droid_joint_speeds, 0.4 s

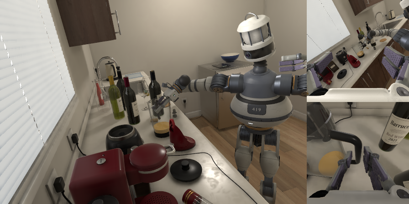R joints 148 103 64 140 -133 -93 -113, 344 -481 1020, 68 -49 -55, -61 -79 -4, 30. L joints 145 76 79 121 -6 -43 107, 266 98 1249, 11 -99 -7, -90 -7 -43, 120. Torso joints 442. Camera 1193 120 1451, -76 -55 -35, -54 83 -15

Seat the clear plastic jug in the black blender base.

[-0.01, 0.01, -0.01, 0.01, -0.04, 0.01, 0.00, 1.00, 0.00, 0.00, 0.00, 0.00, 0.00, 0.00, 0.00, 0.00, 0.000]
